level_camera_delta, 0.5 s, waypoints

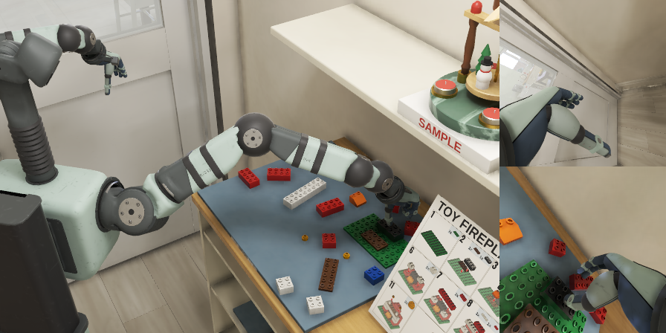R 305 1003 1092, 0 100 0, 85 0 53, 42, tips 13 12 104, 20 66 105, 5 67 105, -8 34 55. L -417 829 1498, 0 100 0, -28 0 -96, 81, tips 13 10 103, 18 -89 104, 3 -89 105, -11 -90 102. Base. Camera 1063, -3 61 80, 100 5 0

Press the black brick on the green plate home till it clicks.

R504518504500501500500t500500500i500500500m500501500r500500500 L499501500 B500500500
